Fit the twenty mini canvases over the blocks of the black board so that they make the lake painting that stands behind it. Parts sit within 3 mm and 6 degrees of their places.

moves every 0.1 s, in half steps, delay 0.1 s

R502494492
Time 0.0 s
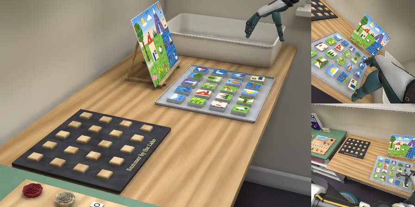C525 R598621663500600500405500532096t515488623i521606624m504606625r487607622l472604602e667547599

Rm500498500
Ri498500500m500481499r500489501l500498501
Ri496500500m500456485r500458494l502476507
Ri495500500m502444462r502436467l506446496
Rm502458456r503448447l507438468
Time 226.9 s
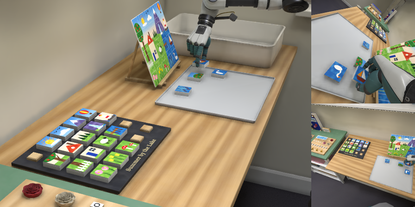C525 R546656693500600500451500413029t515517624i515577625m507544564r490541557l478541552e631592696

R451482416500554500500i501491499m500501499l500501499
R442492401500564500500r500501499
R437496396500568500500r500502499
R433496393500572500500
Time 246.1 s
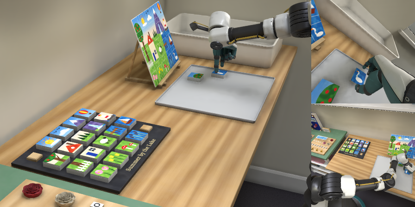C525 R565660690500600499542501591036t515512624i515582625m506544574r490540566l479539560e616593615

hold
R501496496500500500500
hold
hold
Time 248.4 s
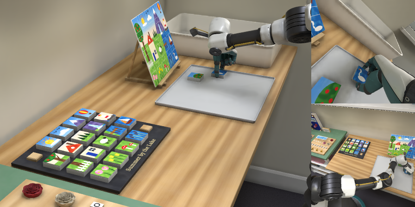C525 R565666689500600500543500590028t515517624i515576625m506544571r490540563l479539557e613596612

R503480497t501513498i502487498m500500497
R503468497t501511499i502489499m500500497r500500497l500500498
R503460497t501508499i501491499m500500497l500500498
R497454489502498500500t500507499i500492499m500500497r500501497l500500498
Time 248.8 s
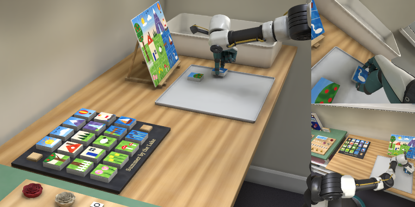C525 R565662689500600500543500590029t515517624i516577626m506544567r490540560l479540555e615594613

R488452474500492500500i500493499m500501498l500501498
R475460451500482500500t500507499
R460474426500472500500r500501500
R446490400500464500500
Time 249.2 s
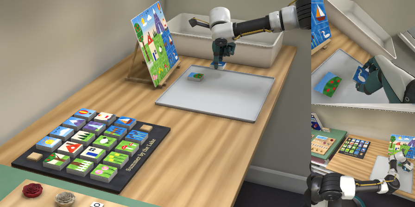C525 R562655683500600501535500594030t515516624i515577626m506545565r490541558l478541552e623588619

R433496385498456500500t501508499i501492499
R426496373498452500500
R426496373500450500500t501509499r499501499
R425498370500450500500i501491499m500500499
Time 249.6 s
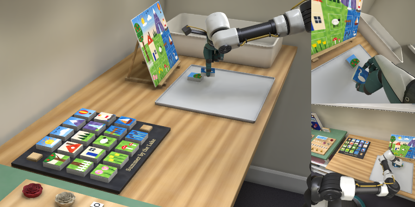C525 R549654660500600500505500600030t515516624i515577626m506545565r490542558l478541552e627589619

R424498372500450500500l500501499
R422498372498450500500r500501499
R424498374500450500500m500500499
R422498372500450500500
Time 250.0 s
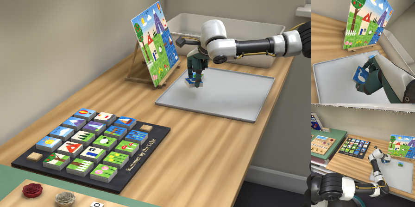C525 R534654634500600500470500595030t515516624i515577626m506545564r490543557l478542552e624605607

R426498373500450500500
R426498373500450500500
R426498373500450502500
R426498375500450502500
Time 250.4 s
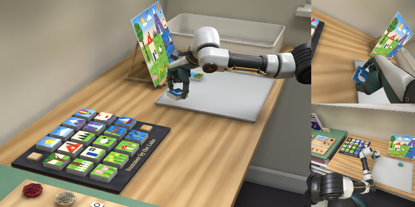C525 R518654608500600501439500579030t515516624i515577626m506545563r490543557l478542551e615618586

R426498373500450500500
R429500378500452500500
R435504387500456500500
R447510407500462502500
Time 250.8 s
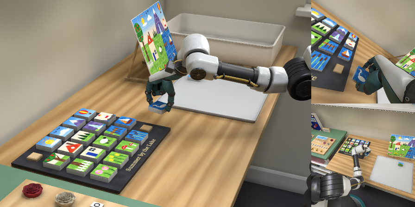C525 R504655582500600501416500554030t515516624i515577626m506545563r490543557l478542551e604623566

R459512430500472502500
R476510457498482500500
R489504477
R498500491500496502500
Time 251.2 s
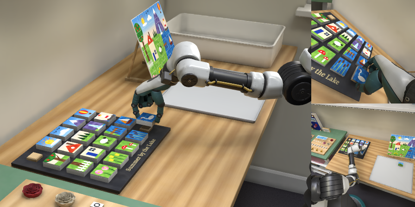C525 R496657570501600500407500538030t515516624i515577626m506545563r490543557l478542551e598622556

hold
hold
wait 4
R502496500
hold
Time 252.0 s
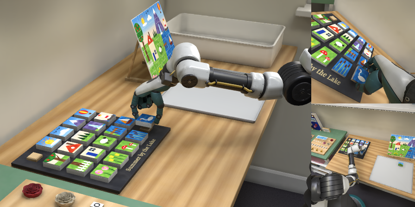C525 R496658569500600500407500537030t515516624i515577626m506545563r490543557l478542551e598622555

hold
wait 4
R500506498
R500514500
R500522500
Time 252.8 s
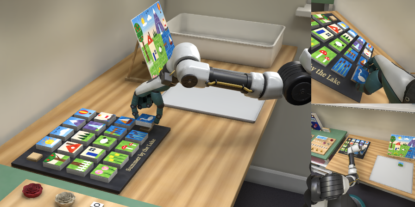C525 R496658569500600500407500537030t515516624i515577626m506545563r490543557l478542551e598622555

R500522500t500506499i500494499
R502516499t500502500i500498500
R502508499t500499500i500501500
Rt500497500i500503500
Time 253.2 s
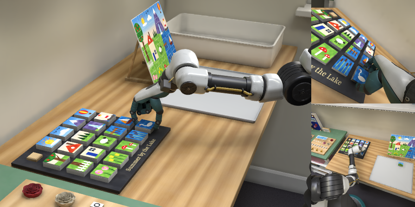C525 R495663570500600500407500537030t515516624i515577625m506545563r490543557l478542551e598622555

hold
hold
Rm500499504r500499502l500499501
Rm500500506r500496504l501497503
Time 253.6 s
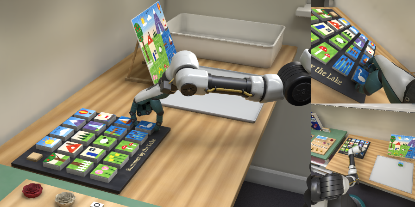C525 R495664570500600500407500537034t515513624i515580625m506545563r490543557l478542551e598622555

R502492499t500501500m500500506r500499504l500499503
R502482499m500500506r500498504l501499506
R502472499m500499505r500500505
R500462498r500499505l501499504
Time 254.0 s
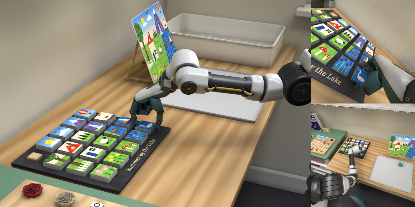C525 R495662570500600500407500537033t515514624i515580625m506544571r490540562l478540556e598622555

R504462509t500498500i500502500m500500502r500500502
R507466529r500500502
R517476558m500500501
R524486586
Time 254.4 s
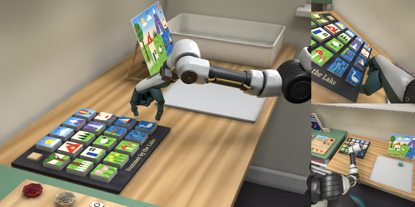C525 R496655573499600500407499537035t515512624i515581625m506544574r490540565l479539559e598621558

R531494608
R536498624
R540496629
R546494631
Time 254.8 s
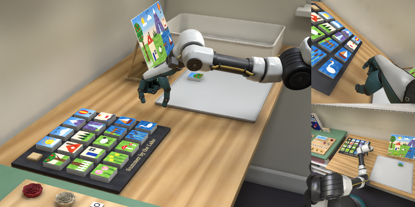C525 R502655596500600500407500537036t515512624i515582625m506543574r490540566l479539559e603619576

R549494627
R552494626
R554496626
R558496625
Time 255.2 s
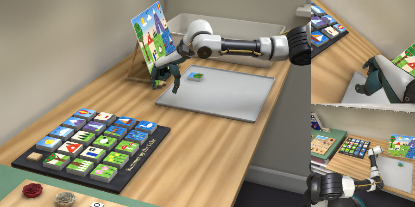C525 R511655623500600500407500537036t515512624i515582625m506543574r490540566l479539559e613609599

R560496624
R566496625500500498500
R569496622
R571496620
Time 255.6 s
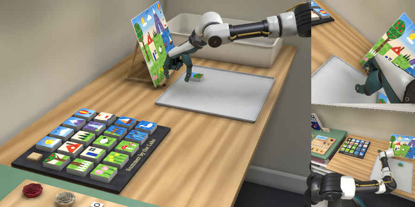C525 R523655649500600500407500537036t515512624i515582625m506543574r490540566l479539559e622593616

R569500612
R568508603
R558516582
R543520558
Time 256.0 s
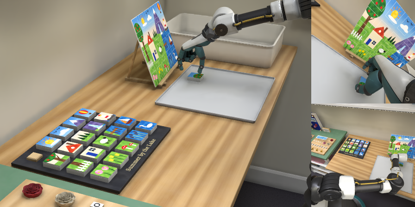C525 R537656672500600500407500537036t515512624i515582625m506543574r490540566l479539559e624580623

R529518532
R516510512
R506502499
hold
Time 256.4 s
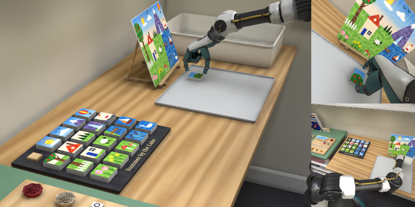C525 R541660679500600500407500537036t515512624i515582625m506543574r490540566l479539559e622582622

hold
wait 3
R502494492
hold
R501492494
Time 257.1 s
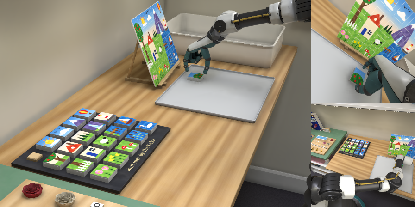C525 R541660679500600500407500537036t515512624i515582625m506543574r490540566l479539559e622583622

hold
hold
hold
R503504497500502500500
R502514499
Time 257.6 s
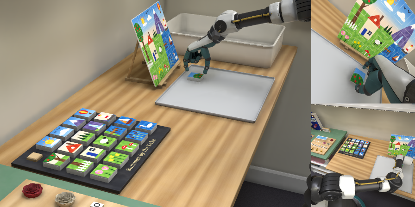C525 R541660679500600500407500537036t515512624i515582625m506543574r490540566l479539559e622582622

R501524496500502502500
R501524496t500505500i500495500
R501516494
R501506494t500505500i500495500
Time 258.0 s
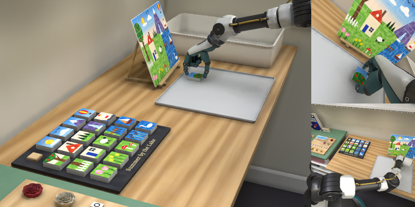C525 R541665679500600499407500538035t515513624i515581626m506543574r490540566l479539559e619587619

Rt500505500i500495500
Rt501515498i502485498m500500497r500500497l500501498
Rt502523495i503477495l501500497
Rt501521496i502480496m500500497r500500497
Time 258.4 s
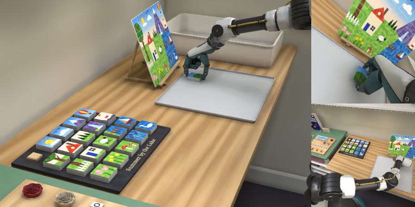C525 R541666679500600500407500538029t515516624i515577626m506543574r490540566l479539559e618588618

Rt501518497i502481496m500500497r500500497l501500498
R503490497t501514498i501486498m500500497r500500497l500500498
R503480497t501511498i501489498m500500497l500500498
R501468496t501509499i501491499m500500497r500500497l500500498
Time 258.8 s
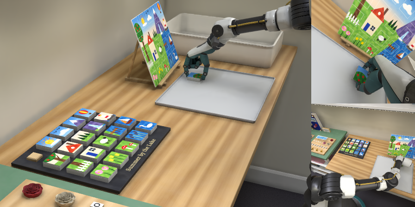C525 R541666679500600500407500538028t515517624i515576626m506543569r490540562l479539556e618588618

R501460496t501508499i501492499m500500497l500501498
R499454494500502500500t500507499i500493499m500500497r500501498
R497452489500508500500m500501498l500501499
R491458479500514498500t500508499i500492499r500502499l500501499
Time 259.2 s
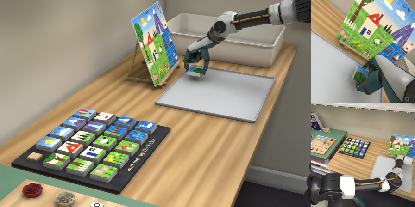C525 R541659679500600500408500538029t515516624i515577626m506543566r490540559l479540553e622582622

R484468473500522498500
R483480467500530500500t500509499i501491499
R487490462500538502500m500500499r499501499
R494494457500544502500
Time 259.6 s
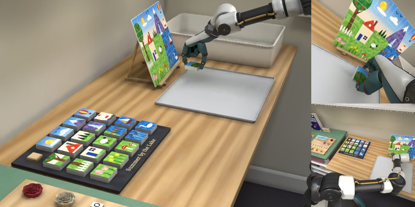C525 R538654675501600500414500551029t515516624i514577625m506544565r490542558l478541552e625577625

R506496458500550500500t501509499
R518494461500552500500
R529496466500548500500
R533494473500538502500
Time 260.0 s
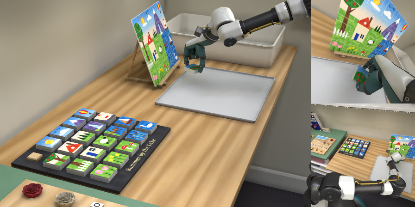C525 R538653667500600500435500576029t515516624i514577625m506544564r490542557l478541552e629578625

R531496481500528500500
R521496489500518500500
R510496492498510500500
hold
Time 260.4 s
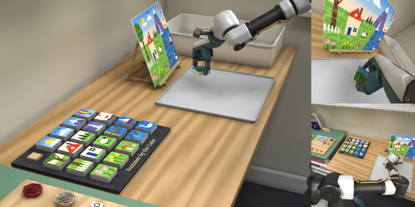C525 R544654664500600500453499588029t515516624i514577625m506544564r490542557l478541552e630572627

R503494497
hold
hold
hold
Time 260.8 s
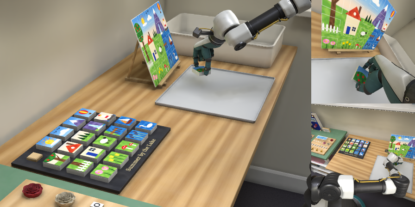C525 R544653663500600500454500589029t515516624i514577625m506544564r490542557l478541552e629570627

hold
hold
R502494500
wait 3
B501501503
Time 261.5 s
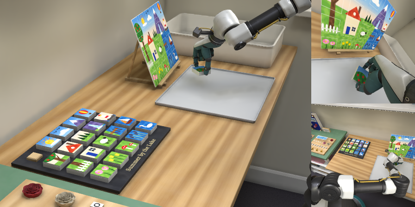C525 R544653664500600499454500589029t515516624i514577625m506544564r490542557l478541552e629570627

B504502511
B508505524
R499496496t499509499 B512507537
B516510548
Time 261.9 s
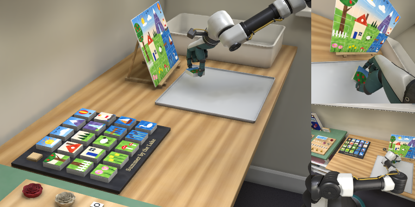C525 R536653658500600499450500587029t515516624i514577625m506544564r490542557l478541552e624570626

B520512558
B523514567
B524516573
B525517578
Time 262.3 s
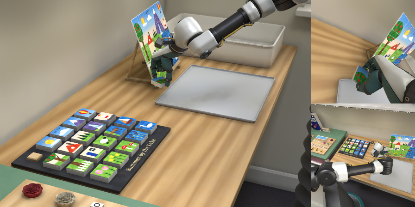C525 R502654629500600499436500577029t514516624i514577625m506544564r490542557l478541552e598571615

B526517579
B526517578
B525516575
B523515571
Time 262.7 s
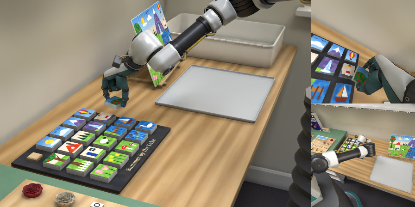C525 R468654584500600500420500560029t514516624i514577625m506544564r490542557l478541552e564570592

Rt502509499 B521514565
B519512557
B516510547
B512507536
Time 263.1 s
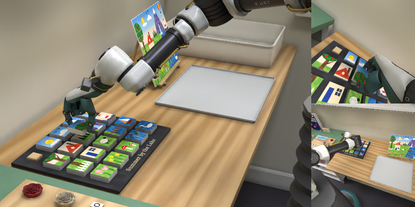C525 R448653543500600500410500544029t515516624i515577625m506544564r490542557l478541552e540571567

B508505523
R505494503500500502500 B503502510
hold
hold
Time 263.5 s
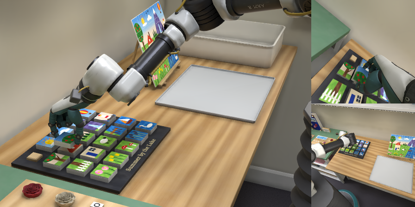C525 R444654529500600500408500539029t515516624i515577625m506544564r490542557l478541552e533571556

hold
hold
hold
R492494498
